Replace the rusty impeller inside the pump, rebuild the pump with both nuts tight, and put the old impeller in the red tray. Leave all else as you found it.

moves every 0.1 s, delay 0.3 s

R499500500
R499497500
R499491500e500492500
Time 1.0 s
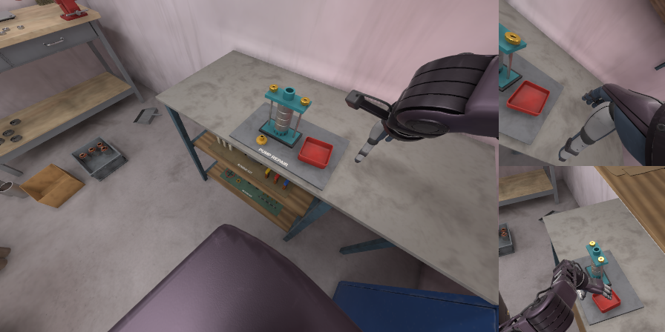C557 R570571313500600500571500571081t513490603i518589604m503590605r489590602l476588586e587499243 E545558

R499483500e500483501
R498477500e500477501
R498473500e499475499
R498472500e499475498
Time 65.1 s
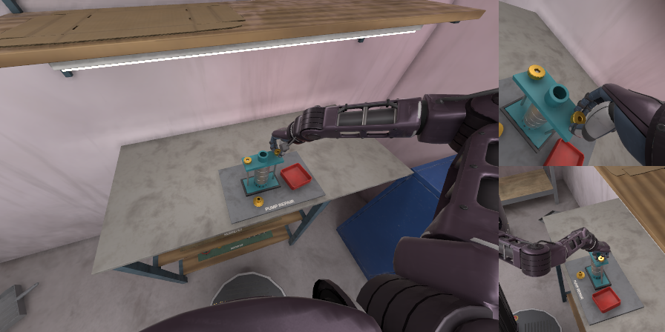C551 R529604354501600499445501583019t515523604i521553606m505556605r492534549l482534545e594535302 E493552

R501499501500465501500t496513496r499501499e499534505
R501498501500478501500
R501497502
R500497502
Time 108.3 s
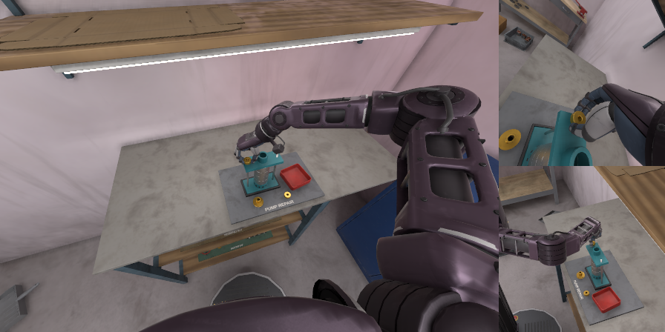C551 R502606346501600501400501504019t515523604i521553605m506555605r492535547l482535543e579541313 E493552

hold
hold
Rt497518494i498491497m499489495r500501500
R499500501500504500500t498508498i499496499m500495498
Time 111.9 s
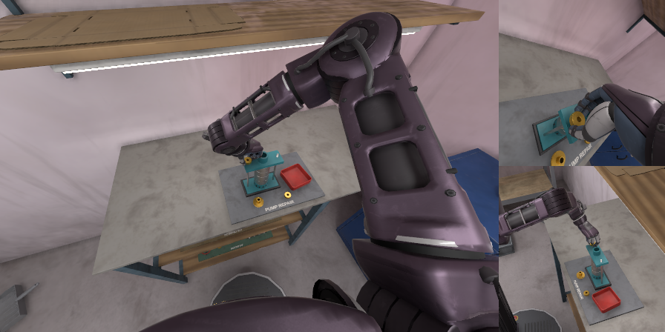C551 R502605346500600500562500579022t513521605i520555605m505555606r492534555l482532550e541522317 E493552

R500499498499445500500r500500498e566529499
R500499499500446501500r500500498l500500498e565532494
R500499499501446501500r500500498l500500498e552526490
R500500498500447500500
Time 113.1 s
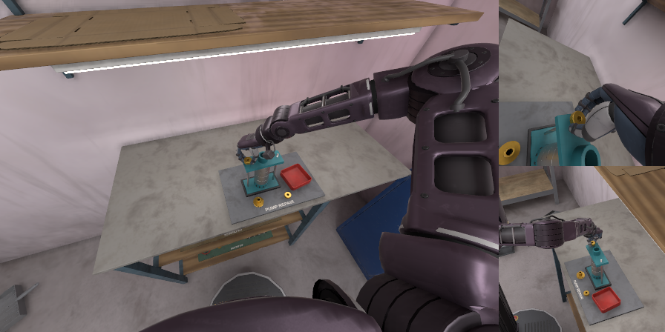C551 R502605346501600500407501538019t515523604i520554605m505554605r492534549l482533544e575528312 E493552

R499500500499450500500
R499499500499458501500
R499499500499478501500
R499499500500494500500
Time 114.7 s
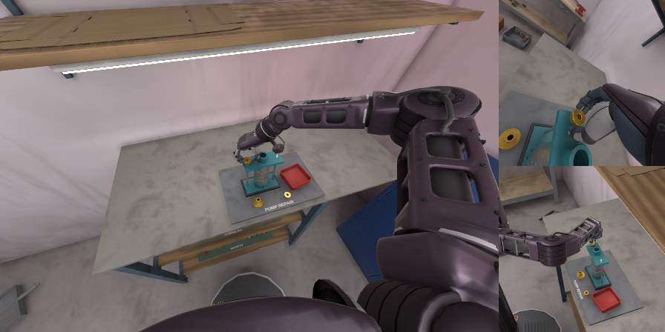C551 R502606346501600500402501520033t514517604i520563605m506561605r492535550l482534545e579541313 E493552

R500500498499532500500r500500502
R500500500500542500500
R499499502501550500500e489515509
R497498501502553501500
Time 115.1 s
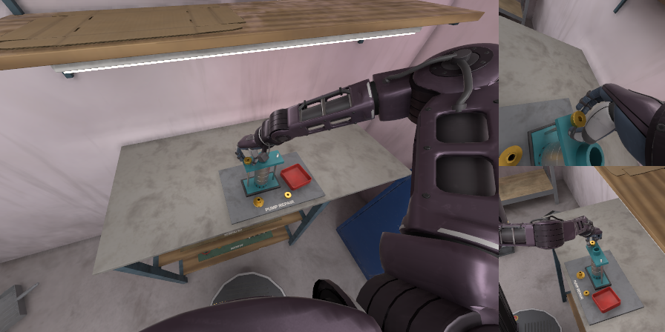C551 R502606345501600500419501559031t513518604i520561605m506561606r492534555l482533549e575528312 E493552

R497499500501554500500e465502514
R498499499500555500500e450485512
R498500499500555499500e437469506
R499500499500555499500e431465499
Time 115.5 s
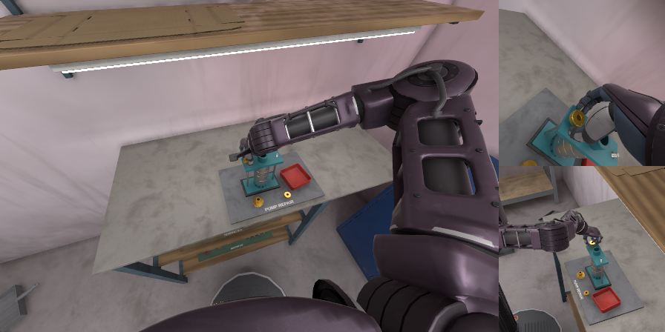C551 R502605346500600500477500597031t513518604i520561605m506561606r492534555l482532549e571533315 E493552

R499499499501547499500e444477496
R499498499501527499500
hold
R501499499
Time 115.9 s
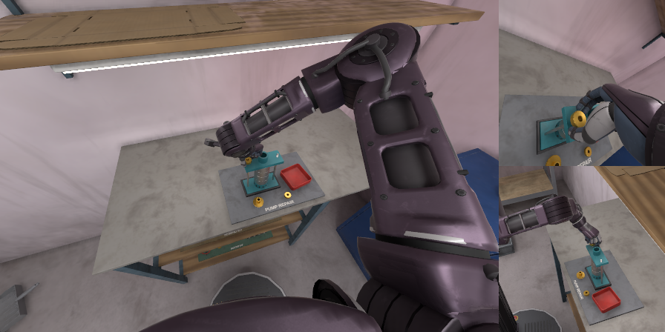C551 R502606346500600500551500586031t513518604i520561605m506561606r492534555l482532549e548524318 E493552

hold
hold
Rt500503500i500497500m500496500
Rt500504500i500495500m500494500
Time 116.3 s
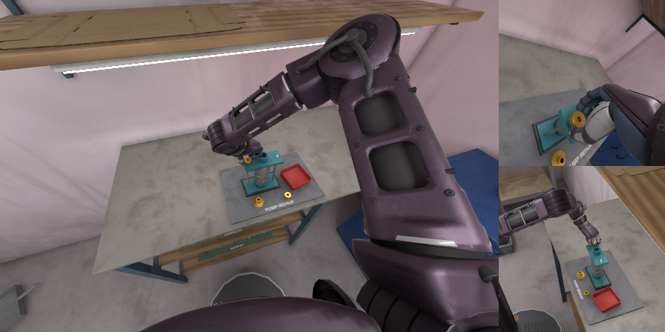C551 R502605346500600500563500578031t513518604i520561605m506561606r492534555l482532549e541522317 E493552

Rt500504500m500494500
Rt500504500i500495500m500494499
R499499499500499500500t500499500i500495500m500499499
R499499499500495500500i500495500
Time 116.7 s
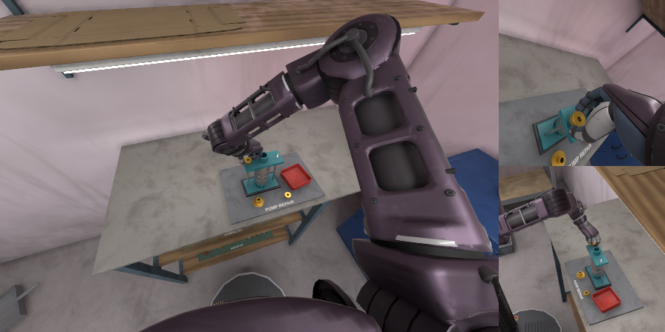C551 R502605346500600500563499578025t513520604i520557605m506557606r492534555l482532550e541522317 E493552

R499499499500478500500t500506499i499498499m500496499
R499499498500459500500t501516496i499495498m499492498r500500498l501501499e528492496
R500500497499448500500t501519495i499494498m499491497l501501498e546503497
R500500497499446500500t500519495i499493498r500500497e562521498
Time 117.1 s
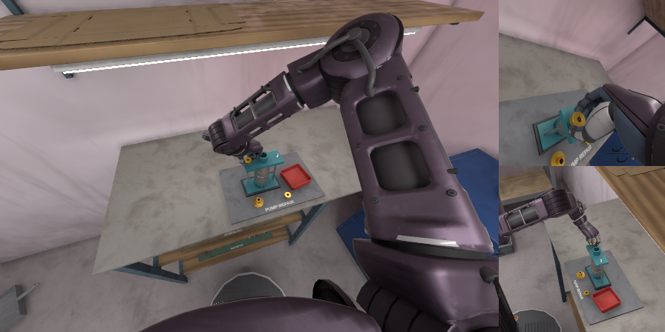C551 R502605346500600500558500581023t513519604i521554606m506556605r492534555l482532549e541522317 E493552

R500500499500446501500t499519494i498491497m500489496l501500498e566530495
R501500499500446501500t499520493i498490497m500488495r500500498l500500498e554527491
R501500499500447500500t499522492i498490496m500487494r500500498e541517489
R501500499500449500500r500500498l500500498
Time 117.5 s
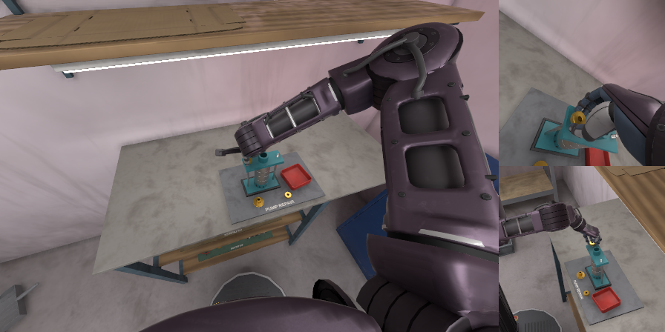C551 R502605345501600499489501599019t515523604i520554605m505555605r492534553l482533548e559524316 E493552

R500500499500457500500r500500498
R500500500500466501500e497487497
R500500501500472500500t498521493m500487495r500501498l500501498e504507500
R500499502500473500500e513529502
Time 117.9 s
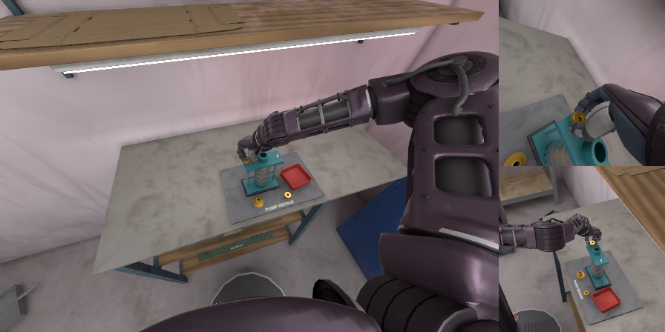C551 R502605345501600500425501566018t515524604i520554605m505555605r492534550l482533545e575530312 E493552

R500500501500468500500e517550503
R500500501499461501500
R500500501499456501500t497522492i499490497m500488495r500501499l500501499
R499500501499451500500
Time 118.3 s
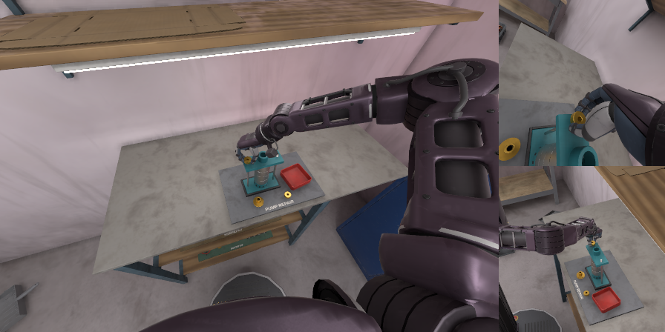C551 R502605346501600501404501529019t515523604i520553605m505555605r492535548l482534543e577532313 E493552

R499500501499457500500
R498500501499475501500
hold
hold
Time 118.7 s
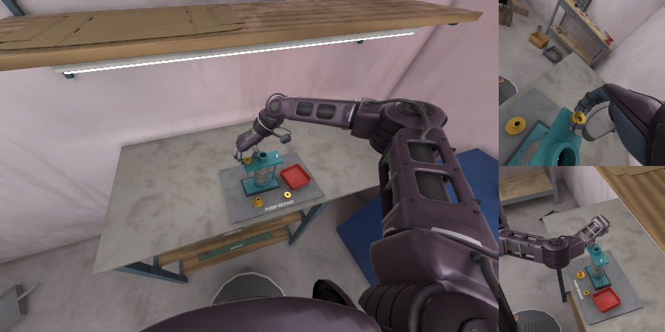C551 R502605346501600501406501466019t514523604i521553605m506555605r492535547l482535542e575549316 E493552

hold
Rt498512496i499495498m499493497
R499500501500504499500t500501500i500499500m500499500
R499500501500523499500t500498500i500502500m500502500e516492494
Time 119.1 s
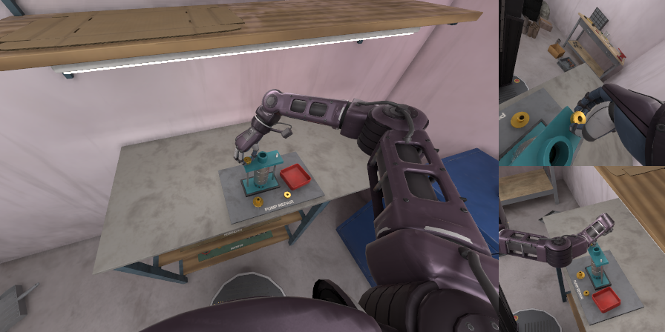C551 R502605346500600500411500453019t514523604i521553605m506555605r492535547l482535542e571551317 E493552

R499500501500541500500t500496500i500504500m500504500
R499500500500547501500t499495500i499505500m500505500r500500501l500500501e523477488
R499499499500544501500i499505500m500504500r500500503l500499503e512467491
R499498498500540500500t499498500i499504500r500499503l501498505
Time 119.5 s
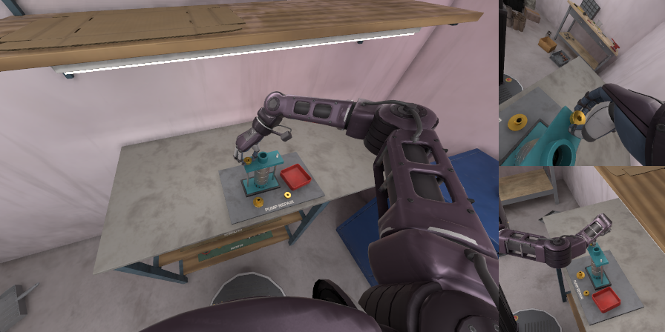C551 R502606346501600501404501472023t514521605i522556605m506557606r492535547l482535542e574550316 E493552

R498498498499537500500t499500500i499501500r500499506l500499503e498470496
R498500498499534501500m499500500r500499504l501498503e499486498
R499500498500534501500r499500503l501499502
R499500499500541500500r500500502l501499502
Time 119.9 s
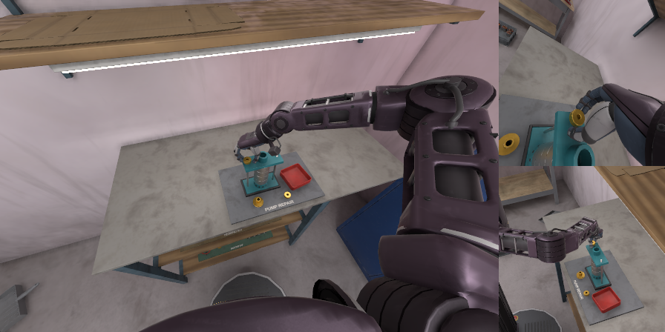C551 R502605346501600501406501533032t513517604i520561605m506562606r492535550l482534546e579537312 E493552

R499499501501549500500
R498498501501552500500l500500501e478511512
R497499500501554500500e467498514
R497500499501555500500e451481514
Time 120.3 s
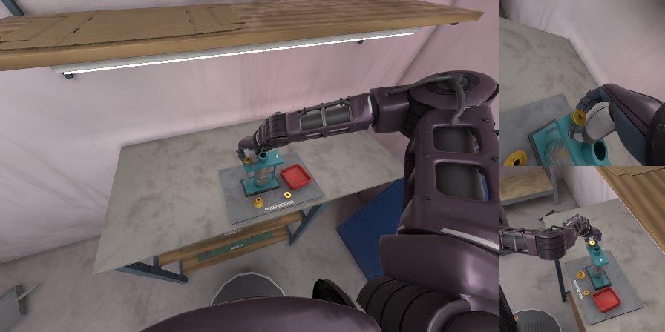C551 R502606345501600499436501577032t513517605i520561605m505562606r492534554l483532549e578535312 E493552

R498500499501555499500l500501501e439466509
R499499500500554499500e433461502
R500499499500553499500e435466496
R500498499501536499500e456479495
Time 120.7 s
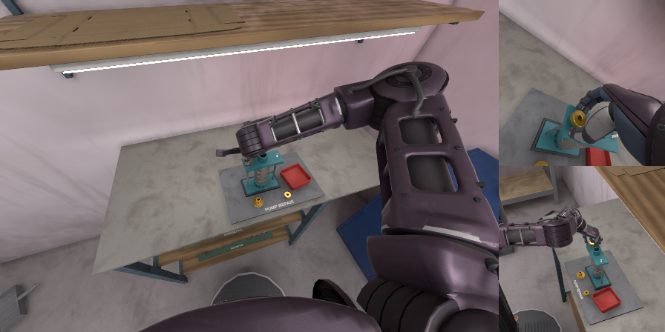C551 R502605345499600500508500600032t513517605i520561605m505562606r492534555l482532549e565535317 E493552

R500498499500515499500
hold
hold
R499500499500500500500
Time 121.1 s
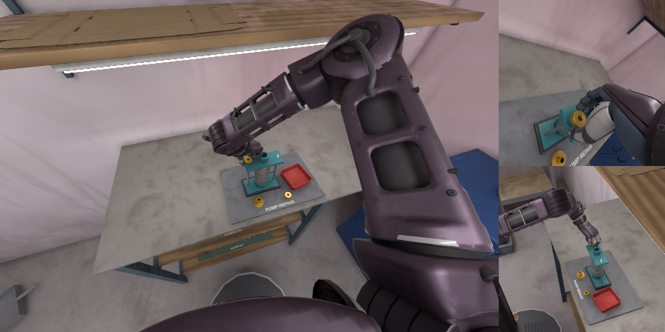C551 R503605346500600500563499578031t513517605i520561605m505562606r492534555l482533550e542522317 E493552

hold
Rt500505500i500496500m500494500
hold
Rt500505500i500496500m500494499
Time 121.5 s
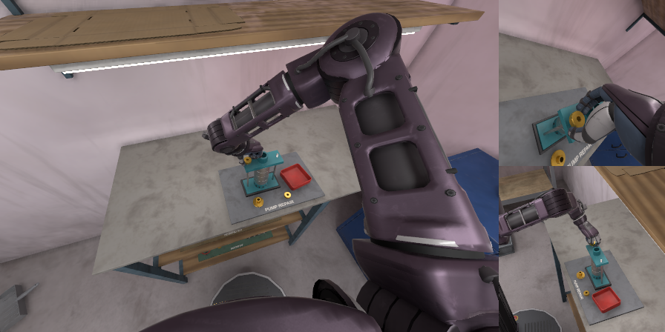C551 R502605346500600500564500577031t513517605i520561605m505562606r492534555l482533550e541522317 E493552

R499499499500499500500t499500500i500496500m500494499
Ri500496501m500499500
R499499499501499500500t500502500i500501500
R499499499501489500500t501511497i500498499m500496498l500500499
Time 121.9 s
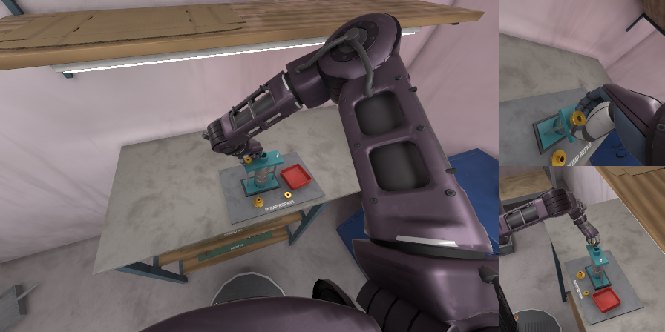C551 R502605346500600500563500577023t513521605i520557605m505556606r492534555l482533550e541522317 E493552

R499499499500469500500t502520494i499493497m500491496r500500497l500500498e519493497
R500499499499454500500t502525491i498489496m500488495
R500499499499447500500l501500498e553511498
R500499499500446500500t501523492m500488495r500500498l501500498e565528498
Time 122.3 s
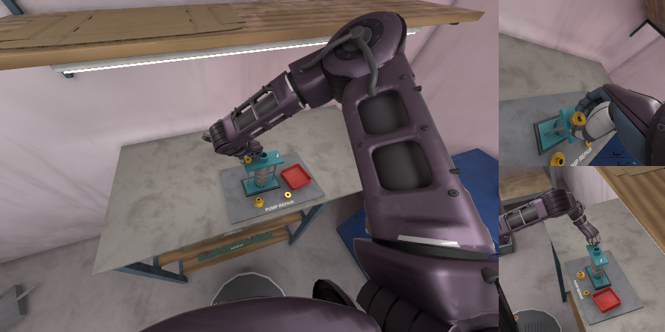C551 R502605346500600500554500584021t513522604i520555605m505555605r492534555l482533550e542521317 E493552

R500499499500446501500i499490497r499500498e563530493
R500499499500447501500r499500498l500500498e551523489
R499500499500448500500
R499500499500452500500t499523492r500500498l500500498
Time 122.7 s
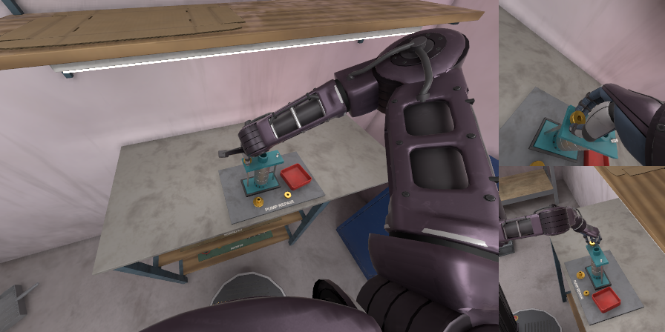C551 R502605345501600499481501598019t514523604i519555605m505554605r492534551l483533547e561525316 E493552

R499499499500461501500e501485495
R499499500500469501500e500497499
R499499500500473500500r500501499l500501499e509518501
R499500500501471500500e516538502
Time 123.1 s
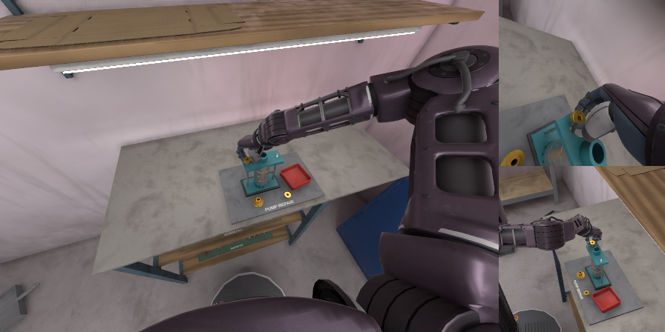C551 R502605345501600500421501562019t515523604i520555605m505555605r492534549l482533545e575528312 E493552

R499500500500464500500e513552504
R499499500500458500500
R499500500500453500500t499523492r500501499l500501499
R499500499500450500500
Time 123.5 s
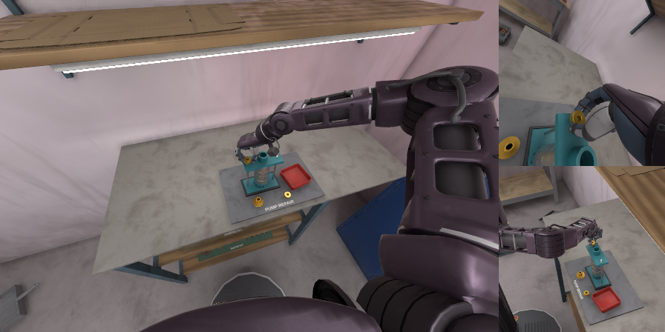C551 R502605346500600500403500525019t514523604i520555605m505554605r492535548l482534544e578534312 E493552

R499499499500463500500
R498499499500483500500
hold
hold
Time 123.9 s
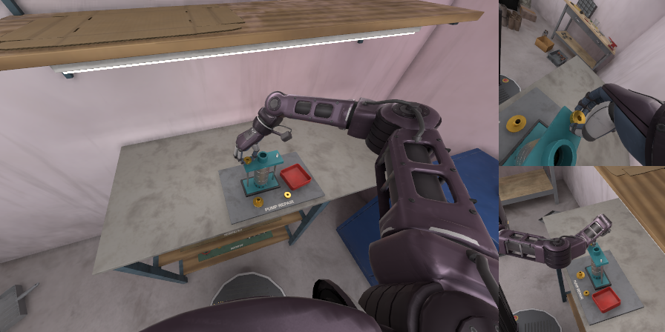C551 R502605346500600500408500461019t514523604i520555605m505555605r492536547l482535543e574549316 E493552

R499500499t499514496i499494498m500493497
R499500499500504499500t500502500i500499500m500499500
R499500499500521499500t500498500i500502500m500502500e515492495
R499500499500539499500t500497500i500504500m500504500
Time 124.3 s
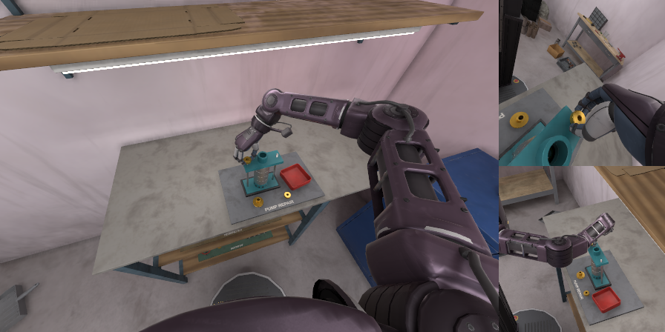C551 R502605346500600500411500454019t514523604i520555605m505555605r492536547l482535543e571551317 E493552

R500500499500546500500t500495500i500505500m500506500r500500501l500499501e525478487
R500499499501544501500t499496500i499505500r500498503l500500502e514467490
R499499499501541500500t499498500i499502500m500502500r500499505l500499503
R498498498500536500500r500499503e498470496
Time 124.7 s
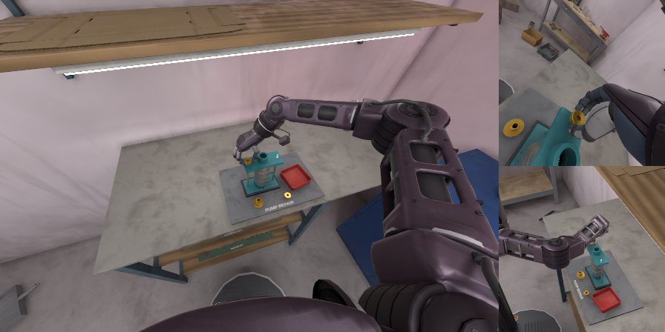C551 R502606346501600500401501489026t514520605i521558605m506558605r492536547l482535543e576548315 E493552

R497499497499533501500r500500502l501498503e499487498
R499500498500536501500r500500502l501499503
R500500500500541500500l501499503
R499499501501545500500r500500502
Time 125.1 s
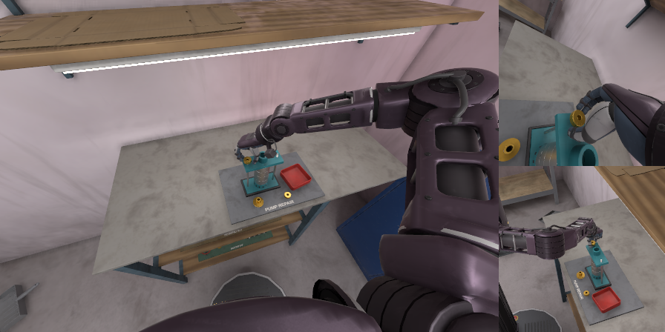C551 R502605346501600500410501543032t513517605i520561605m506561605r492534551l481534546e579534312 E493552

R497498501501549500500r500500502
R497499500501545501500l500500501e477504511
R498499500501527500500r500500501
hold
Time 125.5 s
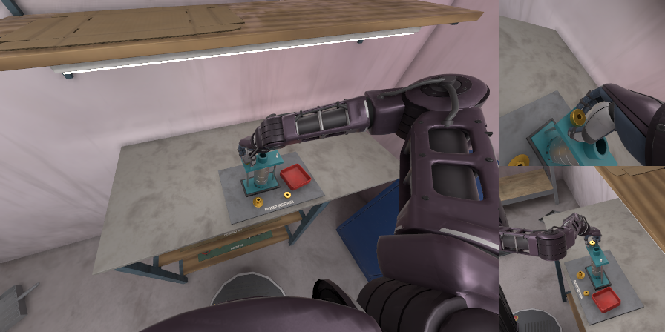C551 R502605346501600500449501586032t513517605i520561605m506561605r492534554l482533549e577537313 E493552

hold
R500500498500500500500
hold
hold
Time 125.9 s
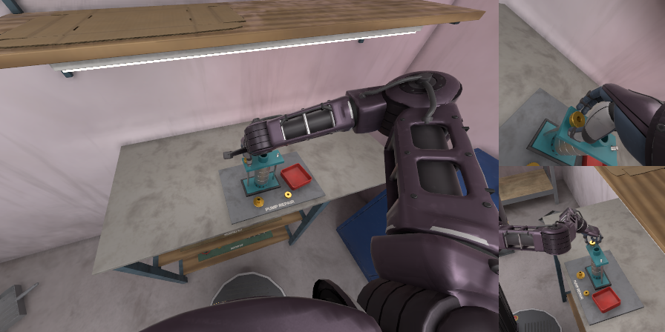C551 R502604346500600500480500598032t513517605i520561605m506561605r492534555l482533550e571537316 E493552

Rt499506500i500496501m500495500
hold
R499500499500499500500t500506500i500495500m500495500
Rt500501500i500493500m500494500
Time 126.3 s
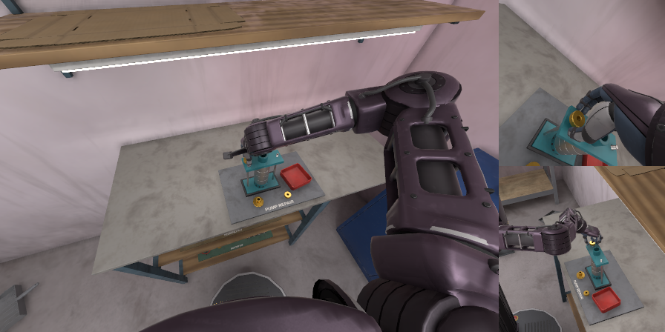C551 R502604346500600500480500598031t513517605i520561605m506561605r492534555l482533550e571537316 E493552

R499499499i500493500m500499500
R499499499500496500500t500505499i500498499m500498499
R499500499500479500500t501513497i499497498m500496498r500500499l500500498
R500500498500462500500t502517495i499495497m499494497r500500497
